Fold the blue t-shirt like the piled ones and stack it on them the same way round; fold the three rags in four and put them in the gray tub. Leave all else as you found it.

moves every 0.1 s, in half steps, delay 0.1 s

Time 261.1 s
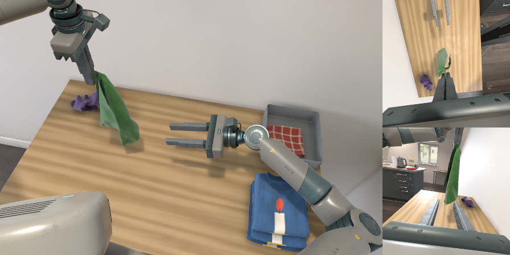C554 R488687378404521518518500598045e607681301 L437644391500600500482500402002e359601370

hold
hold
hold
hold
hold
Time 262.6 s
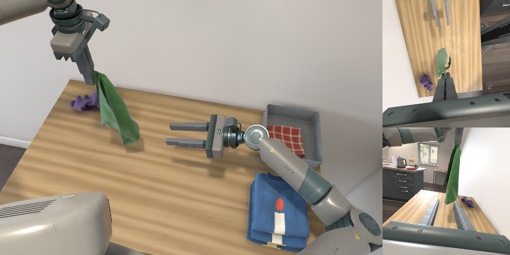C554 R488687378404521518518500598045e607681301 L437644391500600500482500402002e359601370

hold
hold
hold
hold
hold
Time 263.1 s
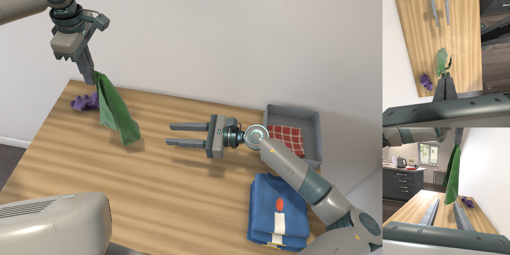C554 R488687378404521518518500598045e607681301 L437644391500600500482500402002e359601370

hold
hold
hold
hold
hold
hold
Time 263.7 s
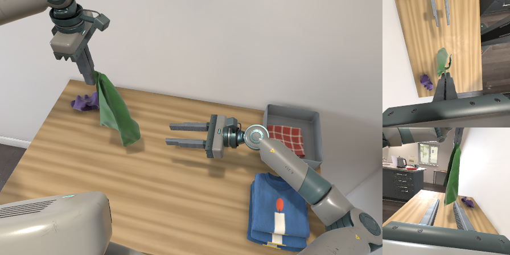C554 R488687378404521518518500598045e607681301 L437644391500600500482500402002e359601370

hold
hold
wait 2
R482494495500506500497
R464492492500510502494
R450488490500514502500
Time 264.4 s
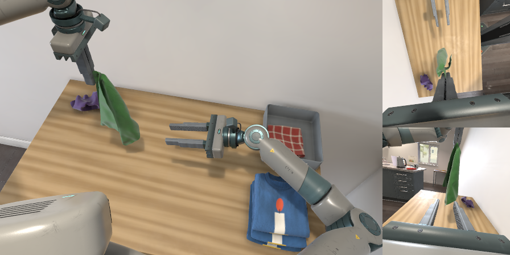C554 R488687378404521518519500598045e607681301 L437644391500600500482500402002e359601370

R446488490500514502496
R446486490502514502500
R446488490502514502497
R450488490502514502500
R454488490500514502500e498444540
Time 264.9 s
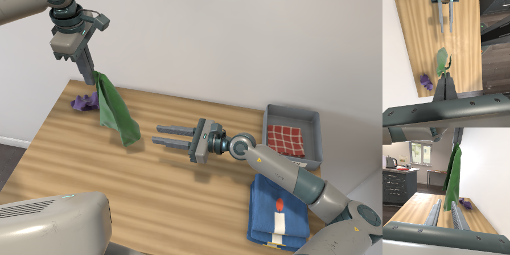C554 R477685376406520528528500596032e607677305 L437644391500600500482500402002e359601370

R456488488500512502497e492468534
R457488486500510502500e479514521
R455488486502510502497
R454488488502512502500
R452488490502514502500
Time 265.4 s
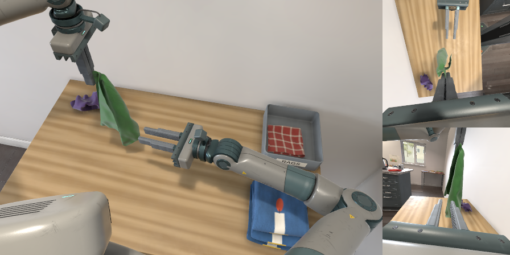C554 R468683374408518536536500593026e604675310 L437644391500600500482500402002e359601370

R466490494500512502500
hold
R494496500500504500500
hold
hold
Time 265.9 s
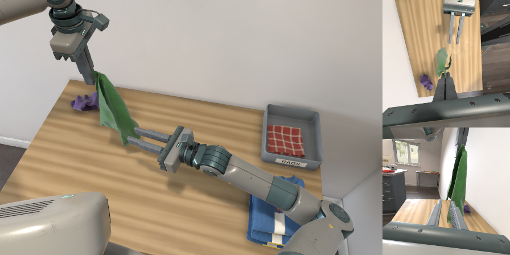C554 R461681373411518542543500590026e595690309 L437644391500600500482500402002e359601370

hold
R478500507
R457504516
R443508523
R443508523
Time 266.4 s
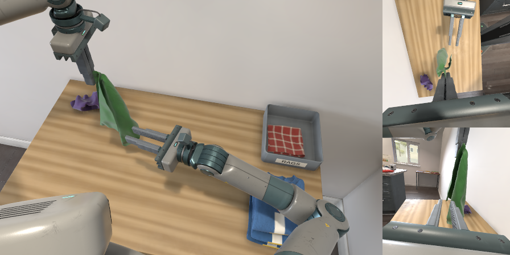C554 R459682374411518542543500590026e592692311 L437644391500600500482500402002e359601370

R449508522e451518532
R457506518e459512528
R465506514e465508522
R471504511e471508519
R478502507e479506513
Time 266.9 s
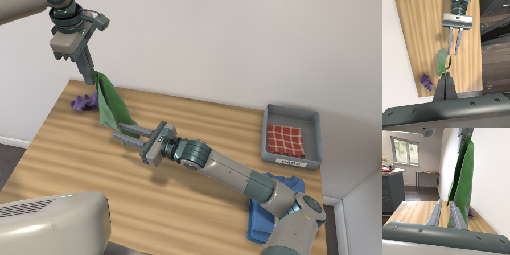C554 R448684379411518542543500590026e582696317 L437644391500600500482500402002e359601370

R486500503
hold
hold
R500498498
R500498498500500500490
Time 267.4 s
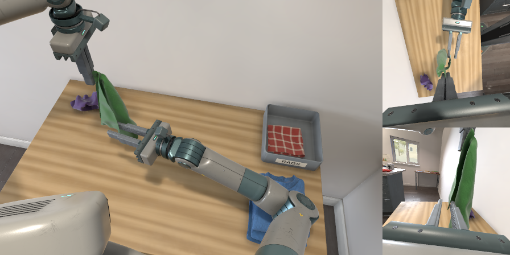C554 R445684380411518542543500590026e579697319 L437644391500600500482500402002e359601370

hold
hold
hold
R502498496500500500493
hold
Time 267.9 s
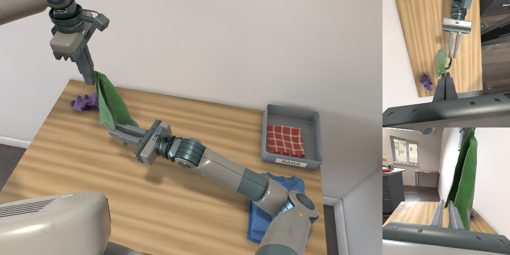C554 R445684381411518542543500590016e578697319 L437644391500600500482500402002e359601370

R502498498500500500495
hold
R500498498
hold
hold
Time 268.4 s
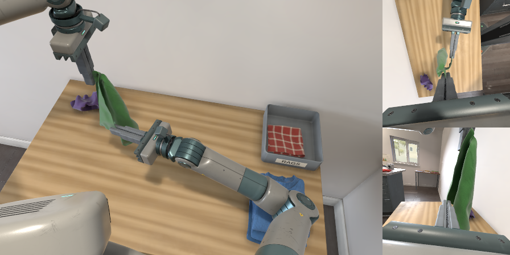C554 R445684381411518542543500590002e579697319 L437644391500600500482500402002e359601370

hold
R516496493498498494500 L498500496
R531496489495496486500 L496504496e494494494
R543494488491496478500 L496506496e492490492
R545494486489494475500 L496506494e492488492
R545492486489494475500 L498508494e494494496
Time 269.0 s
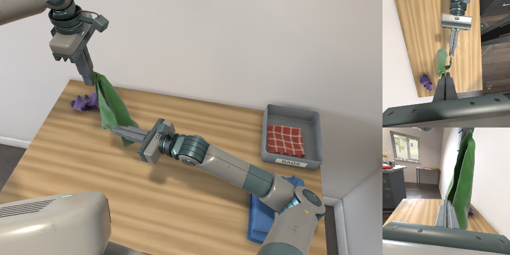C554 R448684380412524540542500591002e583691320 L436645391500600500482500402002e358600369

R547494486489494475500 L496510494
R547492488489494475500 L498510496
R547490488489494475500 L498510496
R545490488489492475500 L500512494
R545490488489492475500e525416515 L500512494
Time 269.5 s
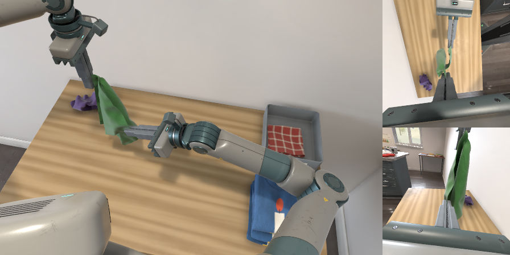C554 R458683378416542534538500593002e591674324 L436647391500600500482500402002e356600368

R546488492489494473500e521412517 L500514494
R548488492489494469500 L500514494
R550486492489494467500 L502516494
R552484494487494467500 L504516494
R552484494487494467500 L504518492
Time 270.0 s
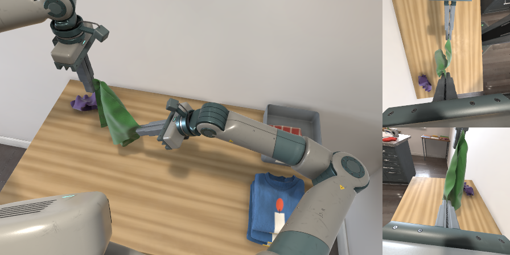C554 R468681377425561527533499594002e595656328 L436651390500600500482500402002e356602369

R552482494487494467500 L506520492
R550482494489494467500 L506520492
R548480494489494467500 L506520492
R546480496489494467500 L508520492
R542480496489494467500 L508520492
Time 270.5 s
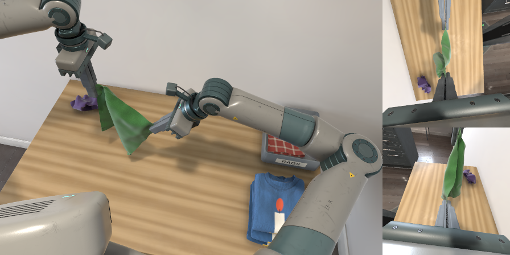C554 R478678376440578519529500596002e595641331 L437655389500600500482500402002e356604369

R540482496489494469500 L508520492
R538484496491494470500 L508518494
R536484496491494470500 L508518494500500502500
R534484496493494470500 L508518492
R532482497493496470500 L508518492502500504500e514500509
